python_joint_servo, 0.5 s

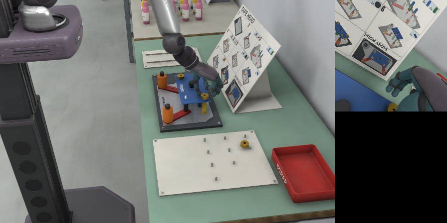R joints -21 70 -25 102 -22 -28 45, 569 -2 91, 0 -1 -100, 100 -6 0, 36, tips 17 22 125, 23 74 126, 6 73 126, -10 40 66, -21 40 59. Torso joints 907. Base. Camera 330 -1174 845, 7 82 -57, 99 -11 -3
arm.servo_j([-0.360, 1.226, -0.445, 1.782, -0.379, -0.493, 0.787])
arm.gripper.move(0.036)
arm.move_thumb(0.017, 0.022, 0.125)
arm.move_index(0.023, 0.074, 0.126)
arm.move_middle(0.006, 0.073, 0.126)
arm.move_ring(-0.010, 0.040, 0.066)
arm.move_little(-0.021, 0.040, 0.059)
torso.move(0.907)
base.move(0.000, 0.000, 0.000)

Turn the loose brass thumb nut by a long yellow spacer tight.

arm.servo_j([-0.287, 1.224, -0.435, 1.764, -0.436, -0.503, 0.780])
arm.gripper.move(0.037)
arm.move_thumb(0.016, 0.021, 0.125)
arm.move_index(0.024, 0.074, 0.126)
arm.move_little(-0.021, 0.040, 0.058)
